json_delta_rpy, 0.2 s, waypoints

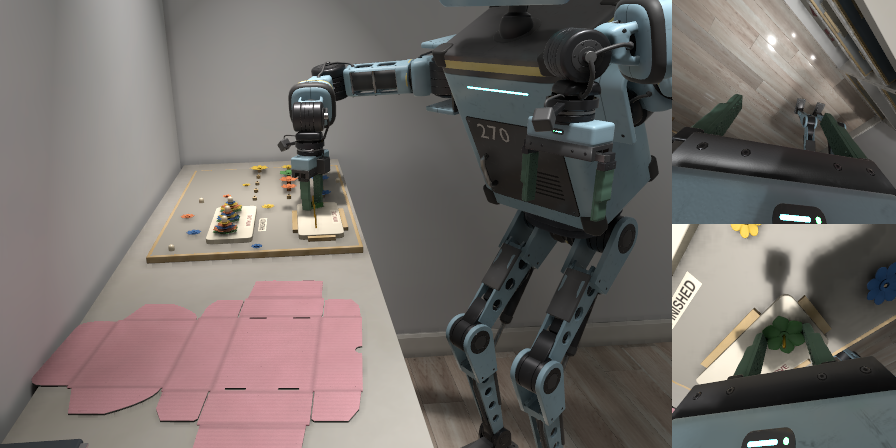R 455 -307 41, -1 0 -100, -86 -52 0, 51. L 450 394 214, 0 0 -100, 0 -100 0, 110. Base. Camera 1199 937 491, -51 -79 -33, -83 55 -2

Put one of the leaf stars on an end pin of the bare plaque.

{"right": {"position": {"x": 0.0, "y": 0.0, "z": 1.0}, "rotation": {"roll": 0.0, "pitch": 0.1, "yaw": 0.0}, "grip": 0.60}, "left": {"position": {"x": 0.1, "y": -0.1, "z": 0.0}}, "base": {"forward": -0.1, "left": -0.1, "turn_left": 0.0}}
